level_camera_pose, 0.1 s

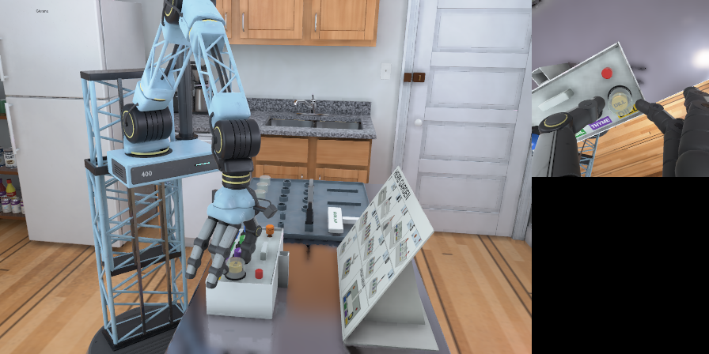R -65 502 928, -2 100 -3, -59 -4 -80, 51, tips 0 -39 176, 30 109 169, 0 36 178, -30 108 169. Camera 1538, 0 31 95, 100 -1 0
R484626482498600497441496420051t500500500i500500500m500500500r500500500

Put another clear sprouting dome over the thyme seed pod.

R484624482498600497441496420053i500513490m500501500r500515490
